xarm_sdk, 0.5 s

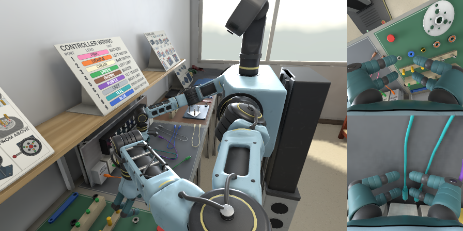R 561 -153 -2, 5 0 -100, -14 99 0, 14, tips 19 -16 108, 19 14 107, -19 15 107, -19 -15 107. L 329 329 172, 0 0 -100, 39 92 0, 26, tips 19 21 109, 19 -21 109, -19 -21 109, -19 21 109. Base. Camera 99 666 660, 28 -85 -44, -96 -29 -4
right.set_servo_cartesian([560.6, -153.3, -1.9, -179.8, 2.8, -171.7])
right.set_gripper_position(109)
right.move_thumb(18.5, -16.1, 107.9)
right.move_index(18.6, 14.4, 107.3)
right.move_middle(-18.6, 14.8, 107.2)
right.move_ring(-18.6, -15.0, 107.1)
left.set_servo_cartesian([328.8, 329.4, 171.5, -179.9, 0.2, 157.4])
left.set_gripper_position(200)
left.move_thumb(18.6, 21.2, 108.7)
left.move_index(18.6, -21.3, 109.2)
left.move_middle(-18.6, -20.9, 109.0)
left.move_ring(-18.6, 21.2, 108.9)
base.move(0.0, 0.0, 0.0)

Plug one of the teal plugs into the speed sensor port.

right.set_servo_cartesian([560.8, -153.5, -6.5, -179.6, 3.3, -171.6])
right.set_gripper_position(55)
right.move_thumb(18.5, -11.7, 109.5)
right.move_index(18.6, 10.8, 109.5)
right.move_middle(-18.6, 10.5, 109.3)
right.move_ring(-18.6, -11.0, 109.4)
left.set_servo_cartesian([329.0, 329.4, 171.4, -179.9, 0.2, 157.4])
left.set_gripper_position(202)
left.move_thumb(18.6, 21.3, 108.5)
left.move_index(18.6, -21.2, 108.6)
left.move_middle(-18.6, -20.5, 109.1)
left.move_ring(-18.6, 20.8, 109.0)
base.move(0.2, 0.0, 0.0)
